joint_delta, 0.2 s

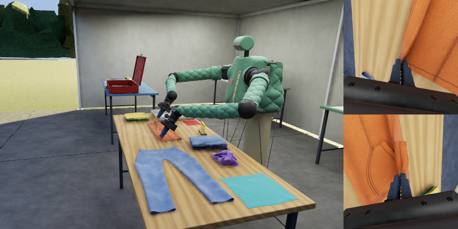R joints 81 38 -98 111 -136 73 -8, 799 -82 93, 54 0 -84, 84 1 54, 4. L joints 69 49 -87 104 43 -64 -24, 855 235 39, 54 0 -84, -84 0 -54, 4. Torso joints 676. Base. Camera 1311 1872 644, -30 -92 -25, -95 30 3

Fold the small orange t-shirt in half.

R482506490523439501534502 L489505500513453509525502 B500500500
